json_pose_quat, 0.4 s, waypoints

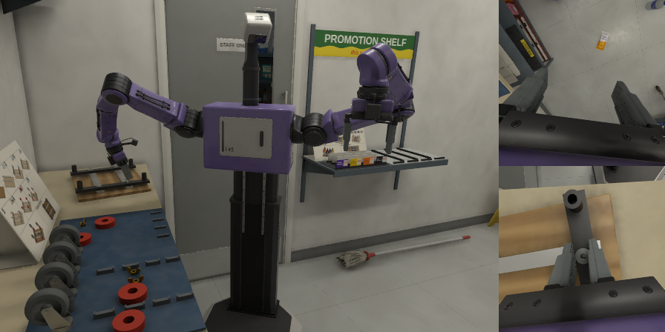R 8 -566 71, -23 26 -94, 75 66 0, 22. L 436 391 357, 0 0 -100, 0 100 0, 94. Base. Camera 1355 276 550, -94 -20 -27, -21 98 2
{"right": {"position": [0.008, -0.566, 0.071], "rotation": [0.160, -0.403, -0.898, -0.070], "gripper": 0.022}, "left": {"position": [0.436, 0.391, 0.357], "rotation": [0.000, 0.000, 1.000, 0.000], "gripper": 0.094}, "base": [0.000, 0.000, 0.000]}

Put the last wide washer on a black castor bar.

{"right": {"position": [0.008, -0.566, 0.069], "rotation": [0.159, -0.405, -0.898, -0.069], "gripper": 0.020}, "left": {"position": [0.437, 0.392, 0.357]}, "base": [0.000, 0.000, -0.001]}
